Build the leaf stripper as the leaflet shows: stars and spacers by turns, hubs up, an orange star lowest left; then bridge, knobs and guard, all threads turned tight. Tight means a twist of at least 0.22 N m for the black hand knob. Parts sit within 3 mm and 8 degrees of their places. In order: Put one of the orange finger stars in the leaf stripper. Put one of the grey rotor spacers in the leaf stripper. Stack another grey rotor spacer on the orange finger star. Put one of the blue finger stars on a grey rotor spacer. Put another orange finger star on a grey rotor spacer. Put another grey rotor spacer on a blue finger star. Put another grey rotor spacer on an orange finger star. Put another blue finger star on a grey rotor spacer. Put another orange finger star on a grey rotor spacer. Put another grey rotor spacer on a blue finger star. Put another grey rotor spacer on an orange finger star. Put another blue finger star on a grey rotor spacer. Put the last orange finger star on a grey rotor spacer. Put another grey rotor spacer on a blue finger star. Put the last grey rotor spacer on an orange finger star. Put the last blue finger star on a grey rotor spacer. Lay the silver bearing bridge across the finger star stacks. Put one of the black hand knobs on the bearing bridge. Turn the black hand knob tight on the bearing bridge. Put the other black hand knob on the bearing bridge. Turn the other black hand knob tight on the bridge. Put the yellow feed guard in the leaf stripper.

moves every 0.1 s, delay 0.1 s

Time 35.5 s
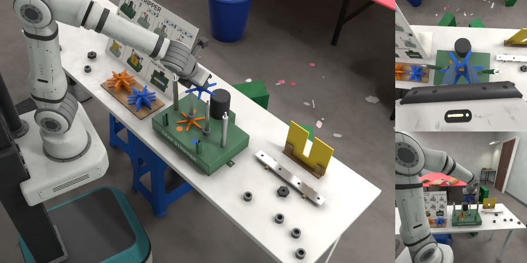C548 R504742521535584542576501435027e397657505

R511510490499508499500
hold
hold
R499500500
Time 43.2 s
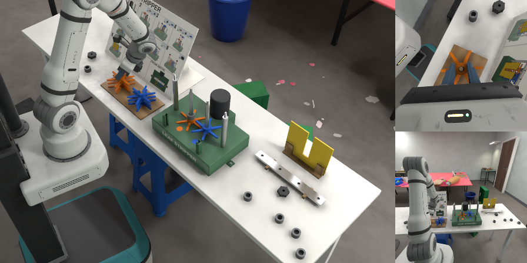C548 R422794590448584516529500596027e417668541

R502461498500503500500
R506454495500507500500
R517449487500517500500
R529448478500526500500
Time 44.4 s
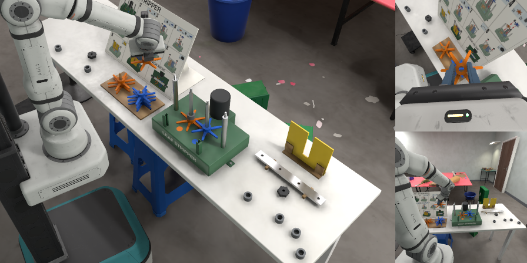C548 R453750567486584553597500524027e384657505

R552488457499543499500
R554491454499542499500
R554496453499539499500
R552501455500534500500
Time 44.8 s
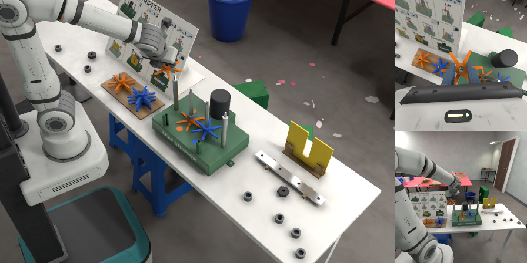C548 R476744548522584550591500459027e380657505

R541506463500525499500
R528507474499516499500
R514505487
R506502496
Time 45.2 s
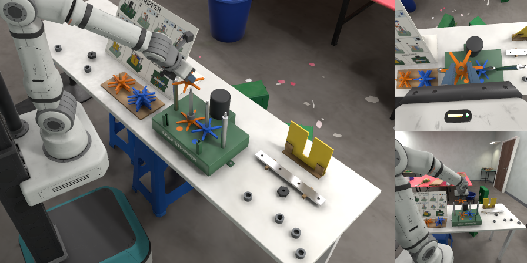C548 R493745532539584539570500429027e386657506

R502501500500500500500
hold
R500501500
R500503500
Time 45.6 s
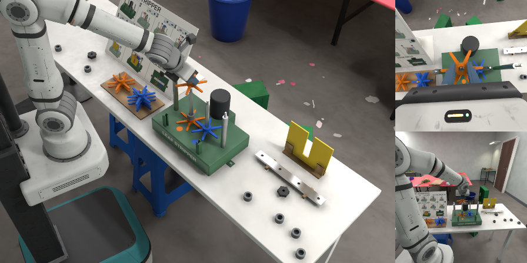C548 R494745531540584538569500427027e387657506

R499507500
R500511500
R500515500
R500517500
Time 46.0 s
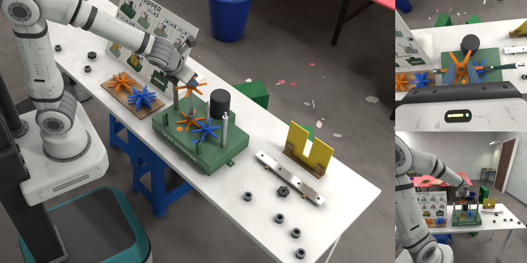C548 R494749531540584538569500427027e389657506

R500519500
R499526500
R500533500
R500540500
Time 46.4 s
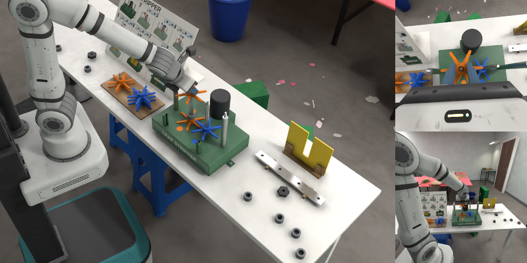C548 R494758531540584538569500427027e393657506

R500543500
R500542500
R500536500
R499525500
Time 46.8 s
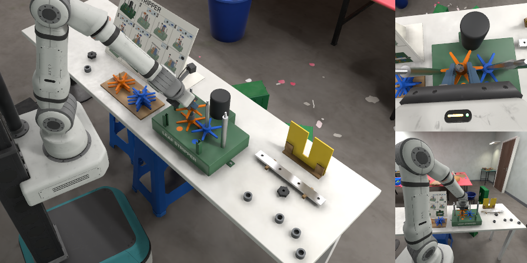C548 R494775531539584538569500427027e406659507

R499514500
R500505500
R500501500
hold
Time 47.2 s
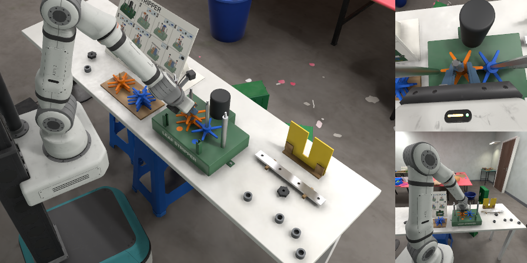C548 R494781531540584538569500427027e412660507

hold
R500501500499500501510
hold
hold
hold
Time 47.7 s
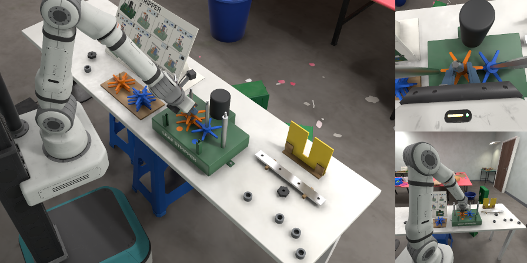C548 R494781531539584537569500427027e412660507

hold
R500499500
R499496499
R498490498501501500500
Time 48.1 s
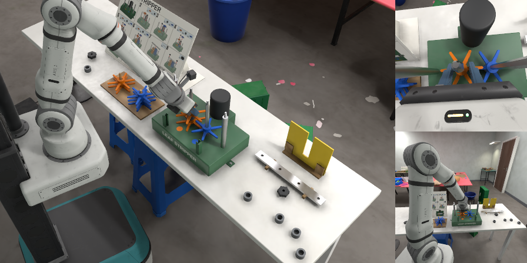C548 R494781531539584537569500427037e412660507

R493486490501503500500
R486486478500506500500
R486489460500509500500
R492491444500514500500
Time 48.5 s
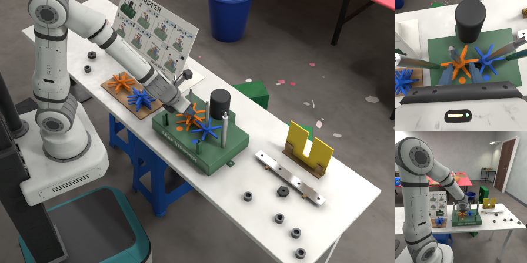C548 R491776525541584535564500424037e405658506

R505495434500515500500
R517499433499512500500
R530504435499508500500
R538509439
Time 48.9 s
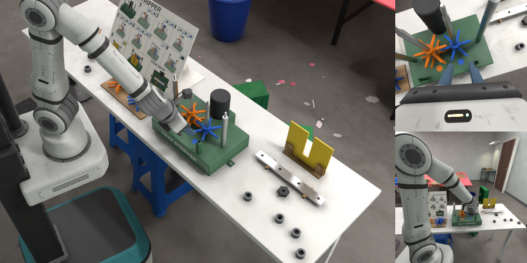C548 R494774499547584527550500413037e402658502

R543513443500499500500
R547516448500495500500
R551520453499493500509
R553523458499492500500
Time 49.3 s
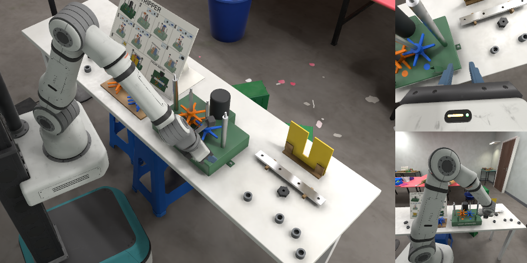C548 R512779477546584529552501415037e422664490

R554527464500492499500
R553529470500492499500
R546527478500493499500
R535521486499496499500
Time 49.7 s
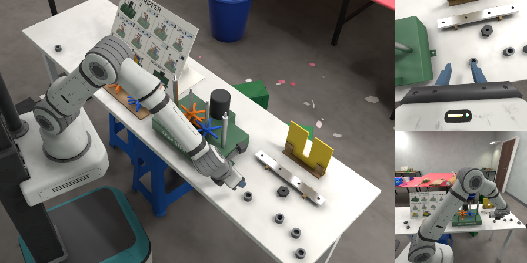C548 R533790463542584534562501421046e443679477

R522514492499498499500
R510506498
hold
hold
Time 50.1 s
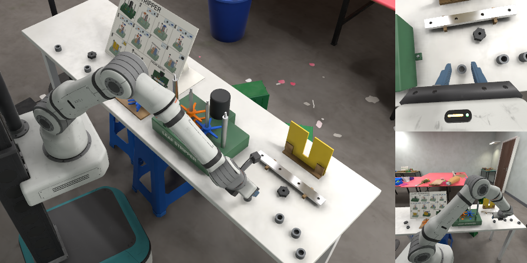C548 R541795460542584535564500423046e452688473

hold
hold
R500508500
R501516500
R501521500
